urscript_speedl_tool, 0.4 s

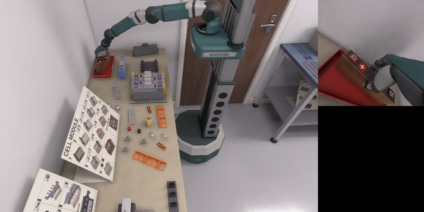R -448 871 1283, 9 100 2, -98 8 20, 28, tips 16 30 124, 21 73 125, 4 73 125. Base. Camera 936, -1 74 67, 100 1 0

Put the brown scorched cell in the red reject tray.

speedl(in_tool([0.001, -0.001, 0.009, 0.00, 0.00, 0.00]), a=5)
rq_move(167)
set_thumb([-0.005, -0.068, 0.023])
set_index([0.002, 0.052, 0.011])
set_middle([0.001, 0.033, 0.007])
set_base([0.000, 0.000, 0.000])
